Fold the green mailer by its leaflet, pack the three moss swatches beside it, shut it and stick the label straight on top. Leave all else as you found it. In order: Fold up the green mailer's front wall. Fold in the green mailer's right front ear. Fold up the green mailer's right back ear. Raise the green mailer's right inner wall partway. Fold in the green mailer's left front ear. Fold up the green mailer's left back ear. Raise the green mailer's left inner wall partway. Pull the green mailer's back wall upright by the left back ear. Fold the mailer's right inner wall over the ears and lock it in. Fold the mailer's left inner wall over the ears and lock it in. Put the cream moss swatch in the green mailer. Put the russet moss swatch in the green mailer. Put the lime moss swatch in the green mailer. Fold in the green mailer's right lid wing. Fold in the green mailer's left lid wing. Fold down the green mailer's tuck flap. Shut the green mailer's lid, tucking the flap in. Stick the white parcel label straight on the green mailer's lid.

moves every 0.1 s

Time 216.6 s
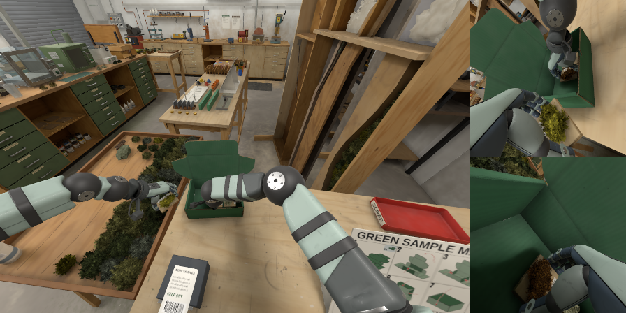C543 R474663349501600500496500600067t513498605i518578605m503578605r490578602e524573302 L432635330500600500433500425068t512501604i517421605m503421605r490421602e376561260 E500543

hold
Rt499510501i500494500
R501499499t500504500i500498500m500499500r500499500
Rt500499500i500501500m500501500r500501500 Lt501486501m501505500
hold
Ri500501500m500501500r500501500
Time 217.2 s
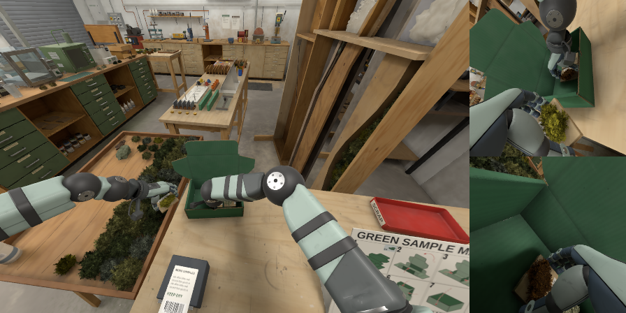C543 R474663349501600500496500600071t513496604i518579605m503579605r490579602e524573302 L432635330500600500433500425068t512501604i517421605m503421605r490421602e376561260 E500543

Rt500500501i500501500m500501500r500502500
Rt500498500i500502500m500503500r500503500
Rt500495499i500504501m500507500r500507500
Ri500505500m500507500r500507500
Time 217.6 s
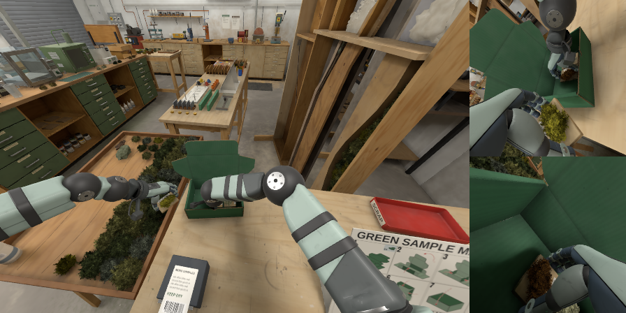C543 R474663349501600500496500600076t512494604i518582606m503583605r490583602e524573302 L432635330500600501433500425068t512501604i517421605m504421605r490421602e376561260 E500543

Rt500497499i500505499
hold
hold
R501498499
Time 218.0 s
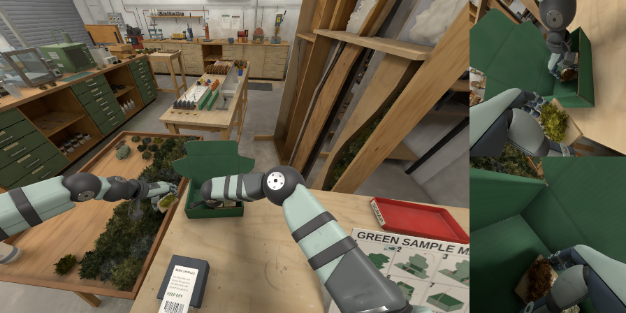C543 R474663349501600500496500600080t512491604i518584606m503587605r490588602e524573302 L432635330500600500433500425068t512501604i517421605m504421605r490421602e376561260 E500543

R501490499
R501478499t500501500
R501463499
R501452499500500501500
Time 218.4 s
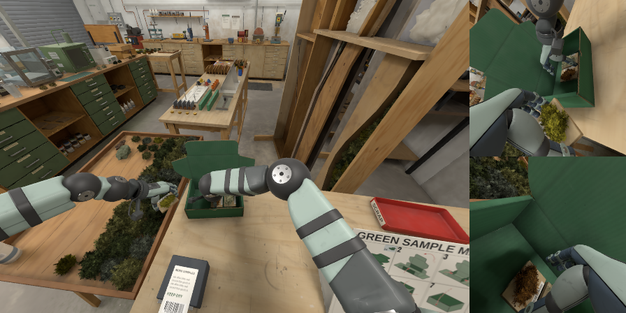C543 R474652349500600500496500600080t513492604i518584606m503587605r490588602e525567302 L432635330500600500433500425068t512501604i517421605m504421605r490421602e376561260 E500543

R501447498
R501447498
R501463499
R501484499
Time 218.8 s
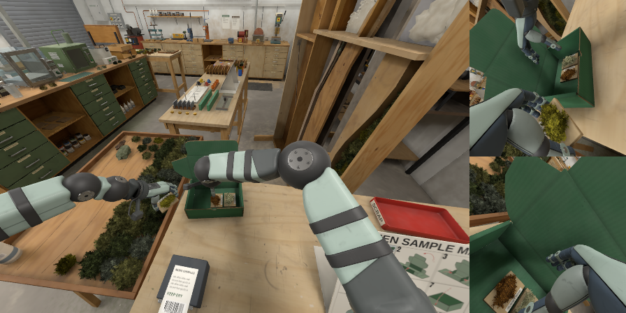C543 R473634349500600500495500600080t513492604i518584606m503587605r490588602e528554300 L432635330500600501433500425068t512501604i517421605m504421605r490421602e376561260 E500543

hold
hold
hold
R519494492500499503500t500503501i500502499m500498500r500499500
